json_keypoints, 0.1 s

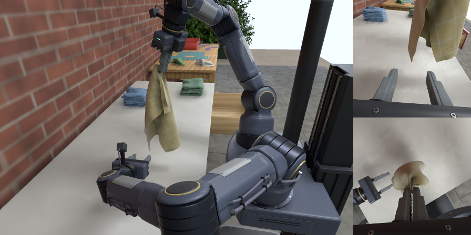R 407 9 1260, 31 -15 -94, -43 -90 0, 2. L 485 96 948, -1 -96 -29, -100 1 0, 45. Base. Camera 214 729 1457, 19 -87 -46, -98 -19 -3
{"right": {"points": [369.3, 26.4, 1372.6, 411.6, 19.0, 1260.0, 402.0, -1.1, 1259.9]}, "left": {"points": [485.9, 211.0, 982.7, 452.1, 96.6, 947.6, 517.6, 96.0, 947.6]}, "base": [0.0, 0.0, 0.000]}

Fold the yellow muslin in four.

{"right": {"points": [369.4, 26.5, 1372.6, 412.0, 19.5, 1260.0, 401.9, -1.5, 1259.9]}, "left": {"points": [485.9, 201.6, 977.6, 452.1, 86.6, 944.7, 517.6, 86.0, 944.6]}, "base": [0.2, 0.2, 0.000]}
